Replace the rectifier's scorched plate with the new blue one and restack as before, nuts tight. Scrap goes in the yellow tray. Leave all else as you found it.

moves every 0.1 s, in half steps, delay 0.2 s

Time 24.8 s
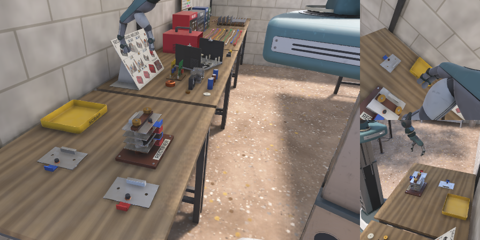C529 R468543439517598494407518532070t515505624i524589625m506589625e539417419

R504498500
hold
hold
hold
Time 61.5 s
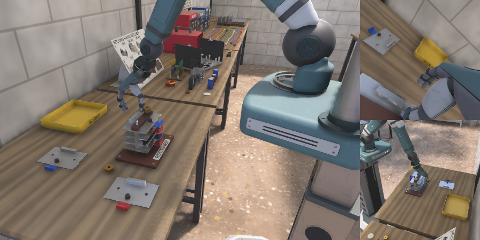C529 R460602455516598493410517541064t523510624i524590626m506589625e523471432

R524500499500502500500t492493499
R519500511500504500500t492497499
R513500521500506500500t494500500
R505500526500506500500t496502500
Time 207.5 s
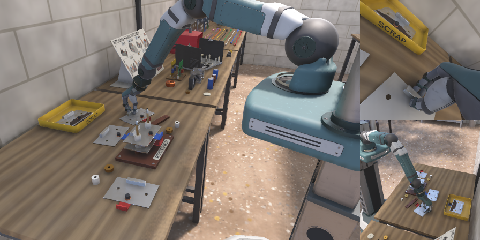C529 R447632508508600500418507557011t515536624i524561626m506562624e515512458

R500480500t502519493i498486495
R500456496t503518493m500493497
R502430490
R507414474500498500500i497488496m500492497
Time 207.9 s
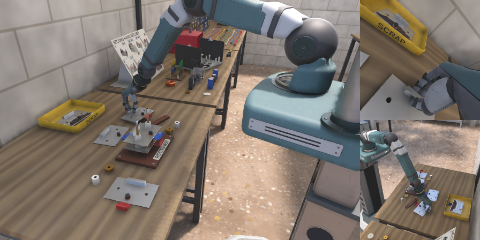C529 R447630508508600500418507557008t514537623i524560626m506560624e515511457

R510406458500496500500
R513406445498494498500
R515406439498492498500t505519493
R517412433498492498500
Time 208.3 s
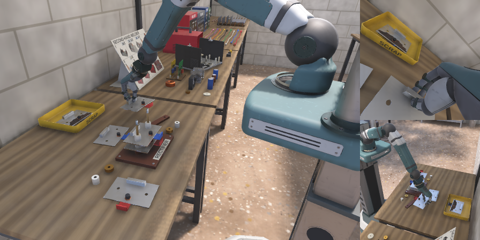C529 R449612501507600501417506555008t513537623i524559626m506560624e518496453

R518418427498492500500
R518430415498490500500
R521444405498488498500
R523464395498486498500
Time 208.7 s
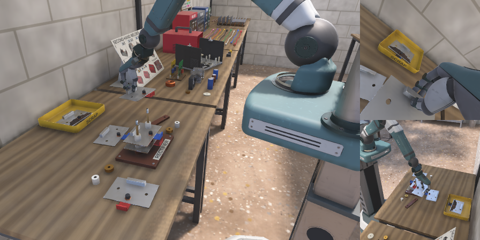C529 R452595487508600501414506550008t514537624i524559626m506560624e524478444

R523480389498484500500
R524492387498482500500
R524498387498482500500
R523500397498484498500t506518493i497487495
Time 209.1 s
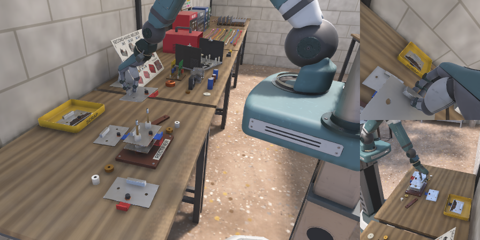C529 R457588466507600501409506541008t514537624i524559626m506560624e530467433

R518502413498486498500
R513508435498488500500
R506518460
R501518482
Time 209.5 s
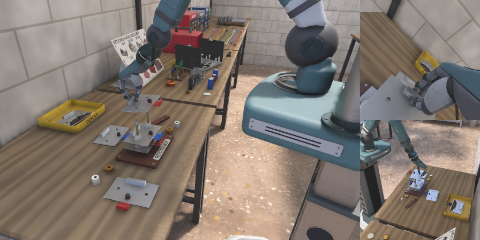C529 R462589447508600502405507530007t516536624i523558626m506559624e533462424

R500510494t502519492
R500502498500498498500
hold
hold
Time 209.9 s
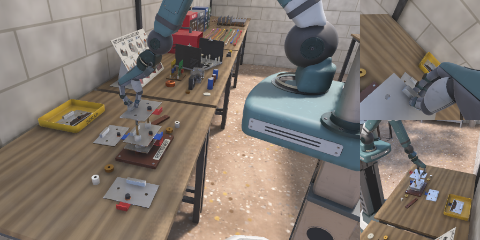C529 R462592444507600501404507529007t517536624i523558626m506558624e531463423

R498502500502498502500
R498504500504496502500
R500506500504494502500
R500506500504494502500
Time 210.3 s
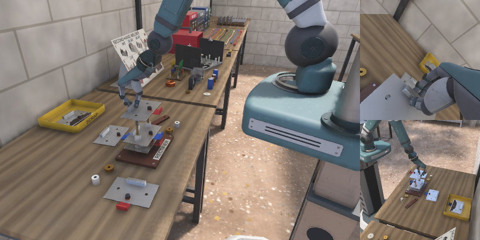C529 R462592444507600503404506527007t516536624i523558625m506558624e531463423

R500504500
Rt502519493i499489496
hold
hold
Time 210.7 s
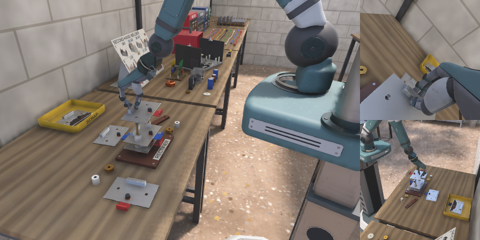C529 R462594444506600505403504524007t516536624i523558625m506558624e530464423

R500504500
R500510500
R500512500
R500512500500500500500
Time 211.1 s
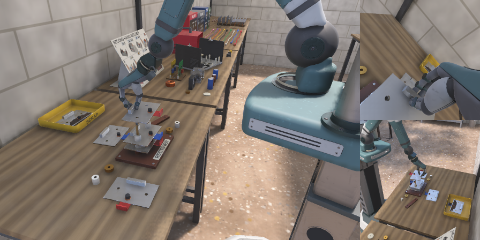C529 R462594444506600505403504524007t516536624i524558625m506558624e530464423

R500512500
R502510500
R502508500t501518493m499492496
hold
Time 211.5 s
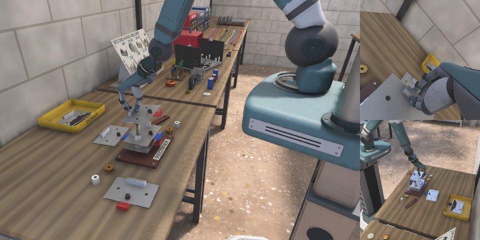C529 R462596444506600505403504524007t516537624i524558626m506559624e528465424

hold
hold
R502500502
R502494502
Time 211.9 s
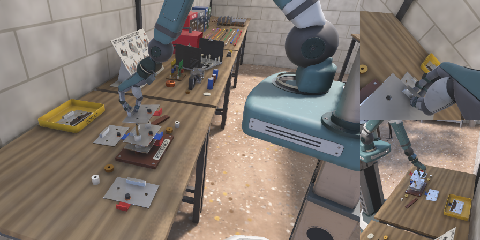C529 R462597443506600505403505524007t515537623i524558626m506559624e528466424

R502488502
R500486500
R500490500
hold
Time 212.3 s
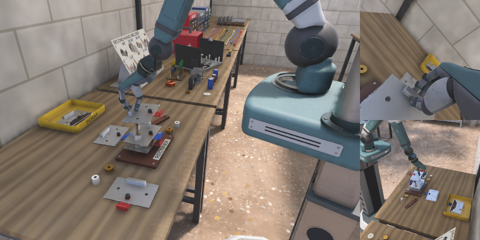C529 R462595444506600505403504524007t515537624i524558626m506559624e529465424

hold
R502496502498506502500
R502496502494510504500
R502498502494512504500
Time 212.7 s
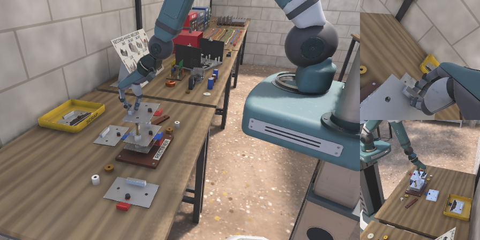C529 R462595444506600505403504524007t515537624i524558625m506559624e529464423

R500502502496508504500
R500506502498504502500
R502510500
R502510500
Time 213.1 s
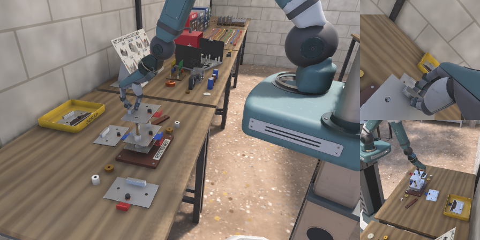C529 R462595444503600501405502531007t515536624i524558625m506559624e529464424

R500510500
hold
R500500500
hold
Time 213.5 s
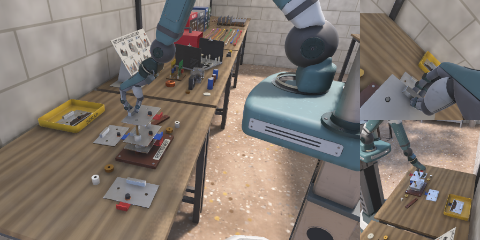C529 R462597444503600501405503531007t515536624i524558625m506559624e528466424

hold
R498506502
R498514502
R498518502
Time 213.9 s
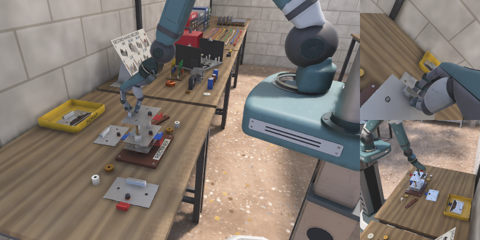C529 R462597444503600501405502531007t515536624i524558625m506559624e528466424

R498518500
R498512498
R498508496
R500508498
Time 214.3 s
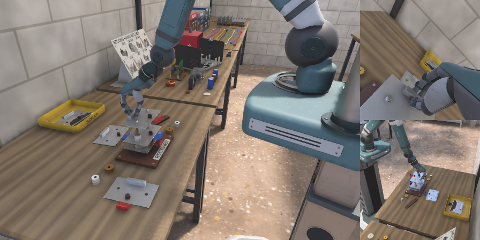C529 R462601444503600501405503531007t515536624i524557625m506558624e525468425

R500506500
Rt503518493i497489495
R500500500
hold
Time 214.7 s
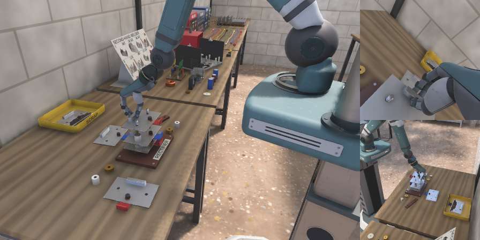C529 R462602444503600501405503531007t515536624i524557625m506558624e524469425

hold
R500508500500498496500
R500516500
R500526500498500496500
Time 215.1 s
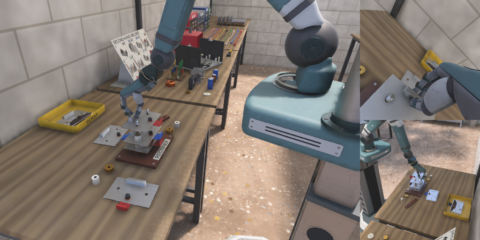C529 R462602444503600501405503531007t515535624i523557625m506558623e524469426

R500532500
R500528500
R502520500
R502510500
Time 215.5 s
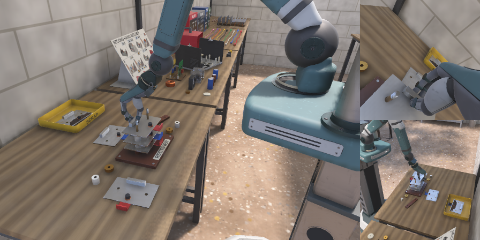C529 R462608444505600500405505531007t515535624i523557625m506558623e521473427

hold
hold
hold
R500500500t501510497i499495498m500496498
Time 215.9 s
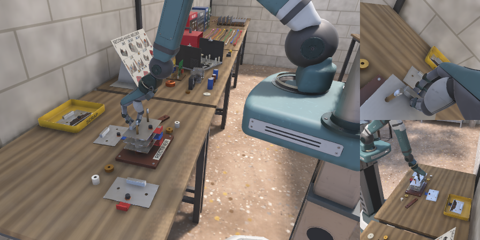C529 R462610444505600500405505531007t515535624i523557625m506558623e519475427

Rt499500500i500499500m500499500
Rt500498500i500502500m500502500
Rt500496500i500504500m500504500
Rt500490500i500512500m500512501
Rt500488500i500513500m500513501
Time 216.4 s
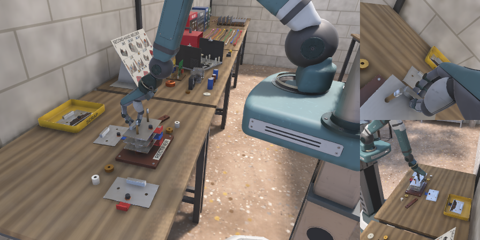C529 R462610444505600500405505531011t515533624i523559625m506559623e519475427

Rt500491500i501509500m500508501
Rt500496500
hold
hold
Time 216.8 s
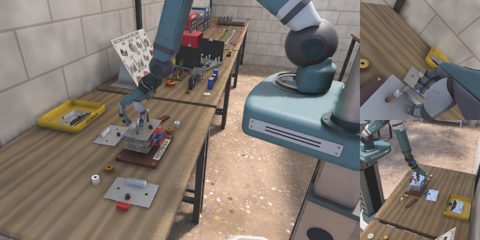C529 R462610444505600500405505531034t515522624i523571625m506571625e519475427

R500492500
R500478500m500501500
R500458500
R500436500
R498428496500498500500
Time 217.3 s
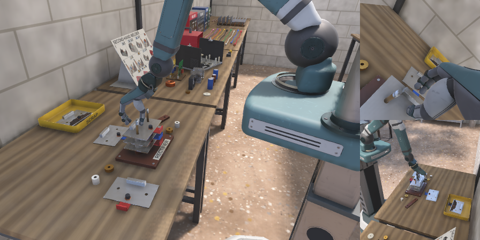C529 R462608444505600500405505531035t515521624i524571625m506571625e520473427

R496436490500496500500
R487456471502492502500
R476480449502486502500
R465504428502480502500
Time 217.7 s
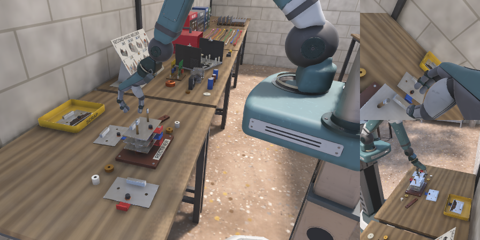C529 R461595443505600501405505530036t515521624i524571625m506572625e529465423

R458526414502478502500
R456542408502478502500
R458552408500478502500
R458556410500480502500
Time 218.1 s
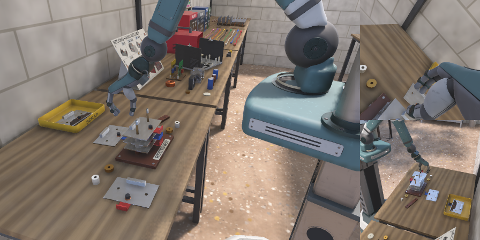C529 R455595430503600503402503517036t515521624i524571625m506572625e526466418

R458556410500480504500
R460556412500480504500
R462558412500482502500
R468560424500484502500
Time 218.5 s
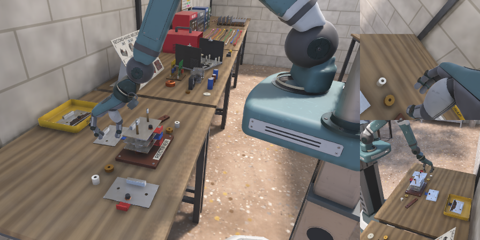C529 R446606412502600504400502502036t515521624i524571625m506572625e516475410

R477564447500490502500
R485560469500494502500
R495546486
R500528494
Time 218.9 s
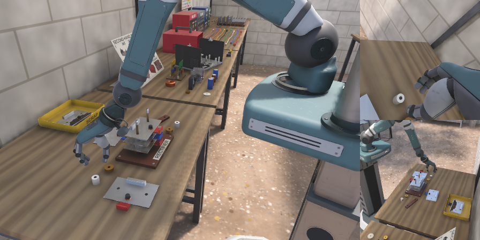C529 R439618398500600504400501491036t515521624i524571625m506572625e507487403

R502512498
hold
hold
R502512500
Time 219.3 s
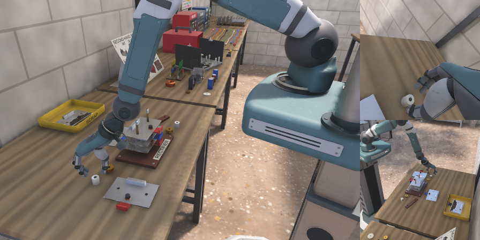C529 R439625396500600504401500490036t515521624i524571625m506572625e504493402

R502524498
R502530498
R500526498
R502514500
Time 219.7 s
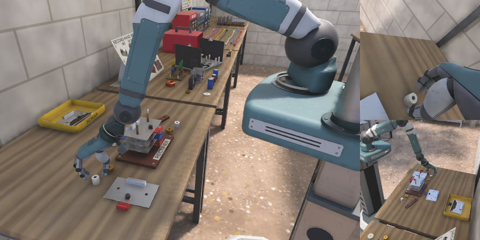C529 R439629395500600504401500490036t515521624i524571625m506572625e503494402

hold
hold
R500500500
Rt500505500i500496500m500496500
hold
